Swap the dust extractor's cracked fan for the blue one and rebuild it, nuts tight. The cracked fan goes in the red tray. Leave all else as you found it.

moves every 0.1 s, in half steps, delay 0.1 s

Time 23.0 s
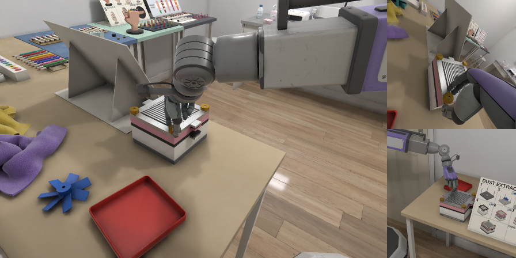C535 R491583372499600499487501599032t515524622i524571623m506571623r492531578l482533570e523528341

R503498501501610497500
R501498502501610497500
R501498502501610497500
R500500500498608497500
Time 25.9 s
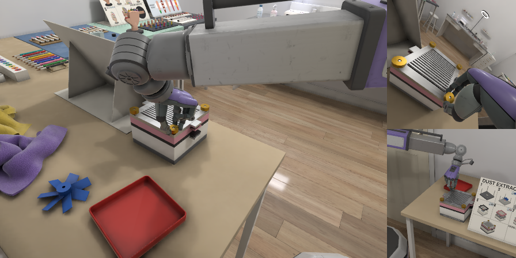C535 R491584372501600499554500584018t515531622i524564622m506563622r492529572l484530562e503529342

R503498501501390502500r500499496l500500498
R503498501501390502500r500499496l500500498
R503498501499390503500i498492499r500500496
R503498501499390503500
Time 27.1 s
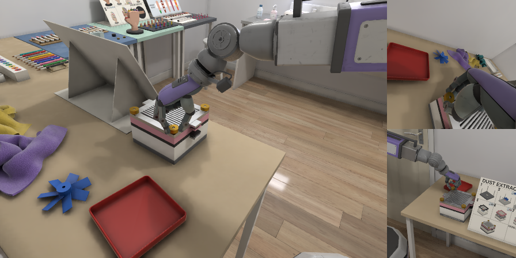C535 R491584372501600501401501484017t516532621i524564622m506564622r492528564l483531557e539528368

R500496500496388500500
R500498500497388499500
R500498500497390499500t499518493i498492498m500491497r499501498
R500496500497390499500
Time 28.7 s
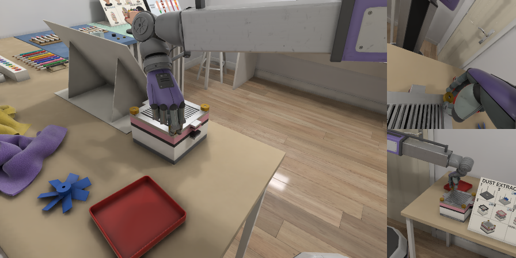C535 R490583372500600500531500405021t515530622i524566623m506565623r491529564l482531556e500529386

R505498501501608502500t501500500m500502500
R504496500499610503500t501497500i500504500m500504500
R503496501499610503500t501497500i500503500
R504496500501612502500i500501500
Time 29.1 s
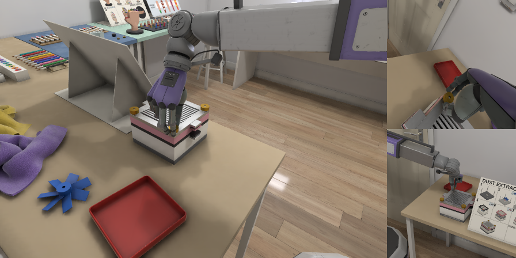C535 R491583372501600500456501410024t515528622i524567623m506567623r492529564l483531556e520529386

R504498500501610502500m500501500r499500501l500500502
R504498500501610502500t500499500m500501500r499499505l500500508
R503498501501608502500i500501500r499501509l500499508
R502496499504604502500i500502500m500501500r500502508l500500506
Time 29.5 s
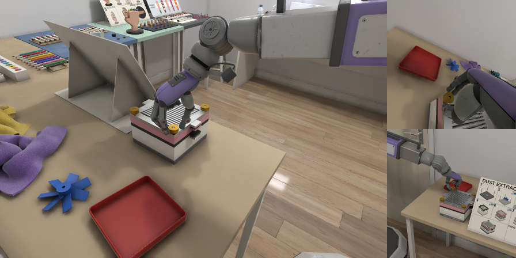C535 R491583372502600499405501470028t515526621i524568623m506569623r492528566l482531558e537528373

R502496499504598502500t500499500r500501505l500500505
R502496499504594502500r500501503l500500505
R500498500503594501500r500501504l500502506
R500498500503598501500r500501502l500501502
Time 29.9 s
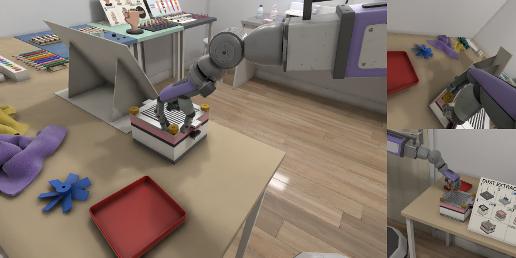C535 R491583372501600499409501542030t515525621i524570623m506570623r492530575l482531566e540528356

R500498500503604501500r500501502l500501502
R500496500504610500500l500501502
R501496502503610498500
R501496502503610498500
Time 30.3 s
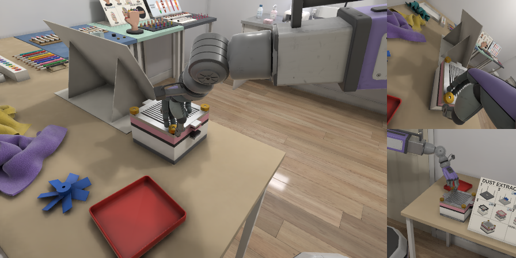C535 R491583372499600499471501596030t515525621i524570623m506570623r492531578l482532570e525528341

R501498502501610497500
R501498502501608497500
R501498502501610497500
R500498500501610497500
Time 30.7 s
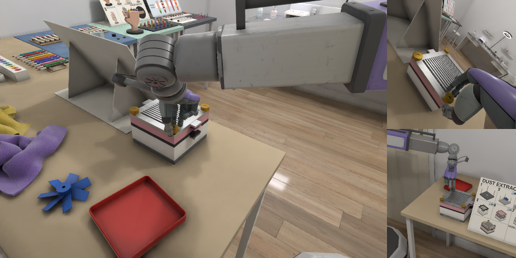C535 R491583372499600499540501592030t515525621i524570623m506570623r492531578l482533570e508528341

R501500502501612497500
R501498502498590497500
R501498502498548497500
hold
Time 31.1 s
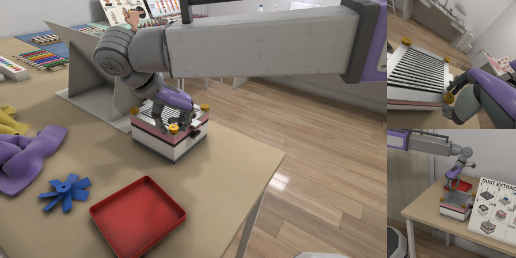C535 R491584372499600500592501540031t515525621i524570623m506570623r492531578l482533570e491529352

hold
hold
Rt500502500m500498500
Rt500504500i500498500m500496500
Rm500496500
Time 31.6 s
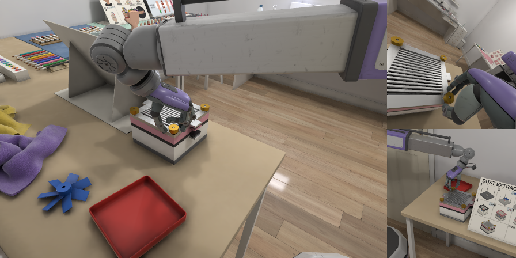C535 R491584372500600500594500534028t515526621i524570623m506569623r492531578l482533570e490529353

Rt500503500m500496500
Rt500503500i500498500m500496500
Ri500498500m500496500
Rt500498500m500496500
Rt500498500i500498500m500501500
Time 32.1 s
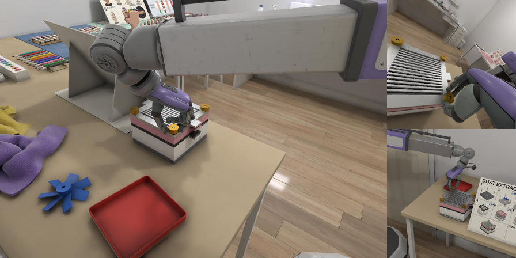C535 R491584372500600500594500534022t515529622i524567623m506564623r492531578l482533570e490529353

Ri500498500
Ri500498500
Ri500498500
Ri500497500
Rt500501500i499501500m500499500
Rt501508498i499498499m500496498r500500498l501500499
Rt502516495i499494498m500492497r500499496l501499496
Rt502517494i499492498m500491496
R503496501500480500500m500492497r500499496l501499496
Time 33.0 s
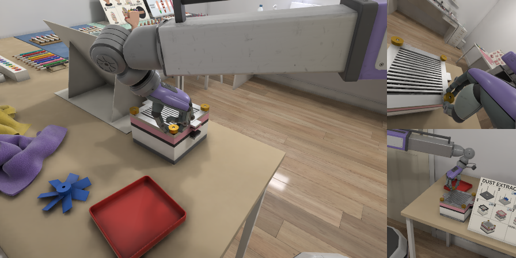C535 R491584372500600500594500534018t515531621i524564622m506564622r492531576l482532568e490530353

R503496501501438502500r500499496l502499496
R503496501499404503500t501515495i499492498m500492497r500499496
R503496501500392500500t501516494i499491498m500491497r500499496l501500496
R503496501500392500500t501517494r500499496l501499496
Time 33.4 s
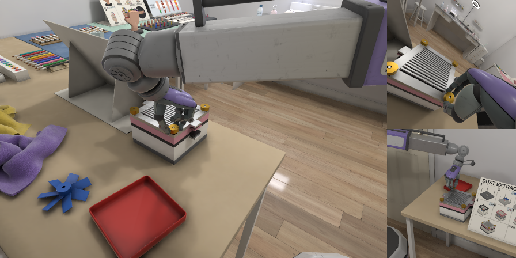C535 R491584372500600499566500575018t516531621i524564622m506563622r492530572l484531563e497529346

R503496501501390502500r500499496
R503496501501388502500r500499496l500500497
R503498501499390503500i498492498r500499496
R503498501499392503500
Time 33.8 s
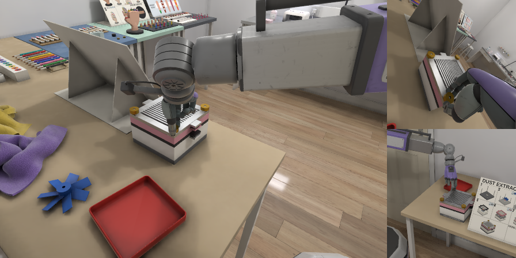C535 R491584372501600500491500600017t516531621i524564622m506563622r492528568l484530559e518529340

R503498501499392503500r500500497l500501499
R501498502499394503500
R501498502498398504500
R503498501498402504500i499491498r500501497
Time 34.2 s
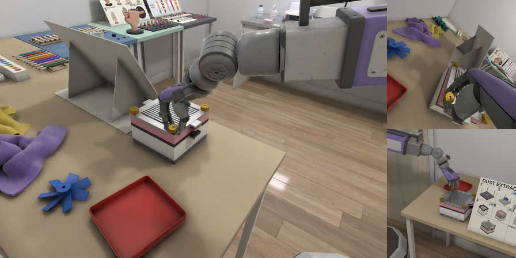C535 R491584372502600500423501564018t516531621i523564622m506563622r492528565l483531557e536528348

R501498502499406503500
R501498502498404501500
R501498502496398500500
R501498502496394500500
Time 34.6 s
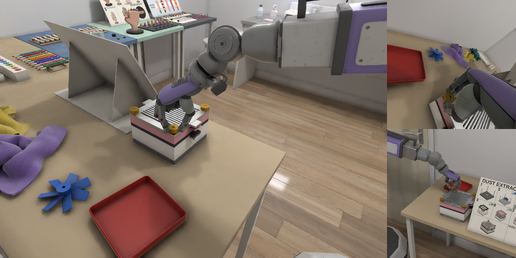C535 R491584372501600502400501498017t516531621i524564623m506563622r492529564l483531557e541528363

R501498502496392500500
R501498502496390500500
R500496500496388500500
R500498500497388499500
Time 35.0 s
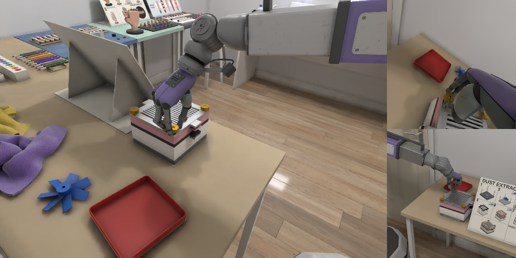C535 R491584372500600501439501421017t516531621i524564623m506563622r492529564l483531557e526529383

R501498502497388499500
R501496502498388497500
R501496502498392497500
R503498501498394497500
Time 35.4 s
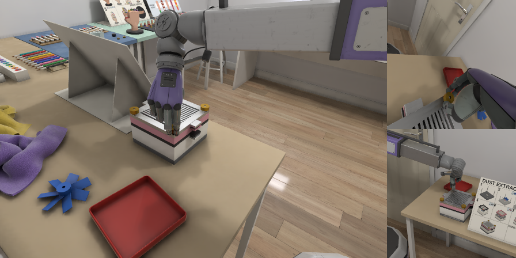C535 R491583372499600501506501400017t516531621i524564623m506563622r492529564l483531557e511529388

R502496499499426498500
R502496499499470498500
hold
hold
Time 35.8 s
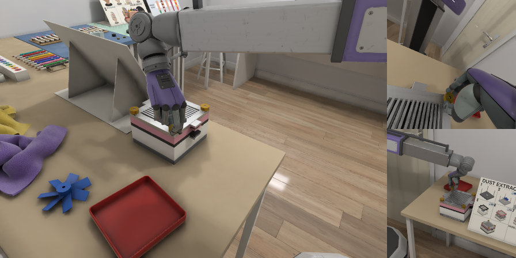C535 R491583372499600500547500412017t516531621i524564623m506563622r492529564l483531557e497529384

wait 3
R504496500
Rt499517494
hold
hold
